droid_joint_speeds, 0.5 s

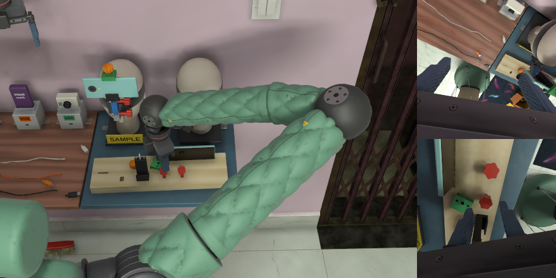R joints -31 117 24 133 -79 68 -46, 548 -372 101, 0 0 -100, -99 -16 0, 41. L joints 122 20 -96 83 -61 98 -116, 771 -43 436, 0 0 -100, 0 -100 0, 110. Torso joints 523. Camera -385 -261 1184, 66 -18 -73, -27 -96 -1

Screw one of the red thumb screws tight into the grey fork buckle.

[-0.04, 0.01, -0.01, 0.00, -0.03, -0.03, -0.04, 0.63, 0.00, 0.00, 0.00, 0.00, 0.00, 0.00, 0.00, 0.00, 0.000]
